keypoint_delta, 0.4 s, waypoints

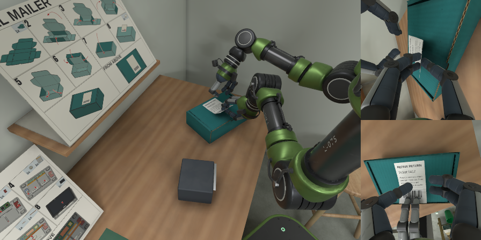R 161 621 782, -9 100 4, 79 4 62, 29, tips 0 -24 130, 12 23 131, -12 22 131. L 179 638 713, -48 61 63, 37 79 -48, 0, tips 0 7 145, 12 -7 146, -12 -6 147. Camera 740, -1 70 71, 100 1 0

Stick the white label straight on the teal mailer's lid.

R473540472519505505527495510t500499500i500500500m500500500 L498500502506508494505509495t500492497i500506497m500506497
